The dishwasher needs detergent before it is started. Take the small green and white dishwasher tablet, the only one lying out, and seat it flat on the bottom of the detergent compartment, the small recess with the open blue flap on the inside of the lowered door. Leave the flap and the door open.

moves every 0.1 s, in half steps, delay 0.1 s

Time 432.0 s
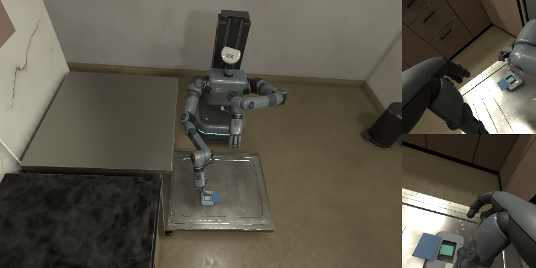C550 R537851435534594500484506401037t517510613i527582615m506543575r487540567e504815547 L570785486500600501498499600096t517513622i529394623m506393625r482393621e646755552

hold
hold
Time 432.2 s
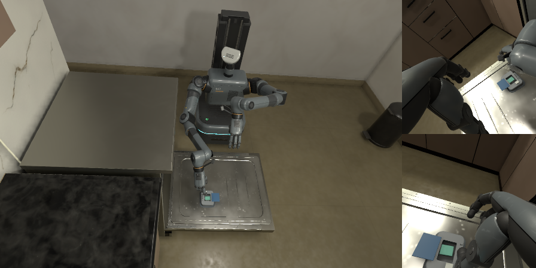C550 R537851435534594500484506401037t517510613i527582615m506543575r487540567e504815547 L570785486500600501498499600096t517513622i529394623m506393625r482393621e646755552

hold
hold
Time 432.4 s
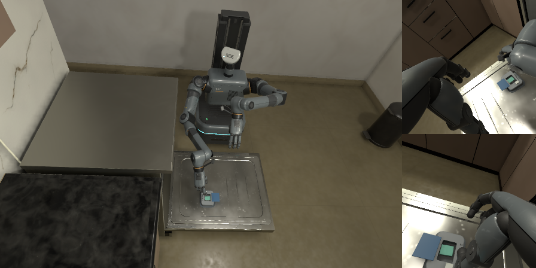C550 R537851435534594500484506401037t517510613i527582615m506543575r487540567e504815547 L570785486500600501498499600096t517513622i529394623m506393625r482393621e646755552

done
